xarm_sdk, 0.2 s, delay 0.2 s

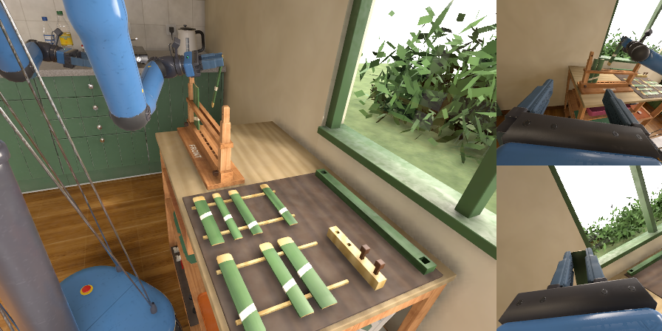R 581 -183 382, 53 -82 19, -78 -57 -26, 26. L 527 418 294, 54 -83 -14, -84 -55 0, 94. Base. Camera -319 -737 589, 78 35 -52, 45 -89 7
right.set_servo_cartesian([580.5, -182.8, 381.8, -54.4, -71.3, 178.7])
right.set_gripper_position(233)
left.set_servo_cartesian([527.4, 418.3, 293.8, 179.4, -81.8, -56.3])
left.set_gripper_position(850)
base.move(0.0, 0.0, 0.0)

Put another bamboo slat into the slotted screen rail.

right.set_servo_cartesian([596.7, -95.7, 377.6, -17.8, -70.4, 154.8])
right.set_gripper_position(0)
base.move(0.0, 0.1, 0.0)
